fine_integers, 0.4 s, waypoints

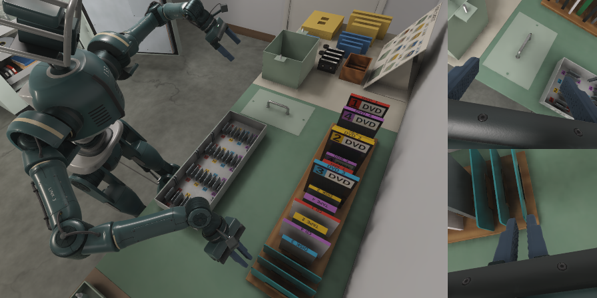R 668 -358 120, 60 -22 -77, -34 -94 0, 13. L 484 380 293, 70 0 -71, -1 -100 0, 110. Base. Camera 708 -553 892, -20 58 -79, 97 23 -7
66772,-35840,12035,28059,-4902,10180,1295,48393,38050,29346,29054,-102,11945,11000,0,0,0

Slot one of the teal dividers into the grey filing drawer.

71252,-37519,6343,28056,-4906,10182,1295,48393,38051,29347,29050,-102,11953,11000,-10,11,-1
